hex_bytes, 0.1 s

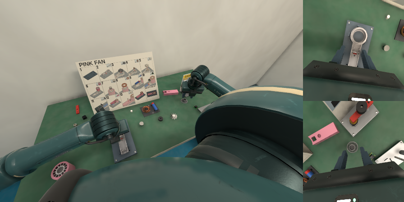R 226 440 484, 5 94 33, 99 -1 -10, 40. L -158 442 228, -14 93 34, 91 -1 41, 50. Base. Camera 501, 0 71 71, 100 0 0

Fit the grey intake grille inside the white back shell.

800800800800800800A308117037A87C77D48038A8800800800
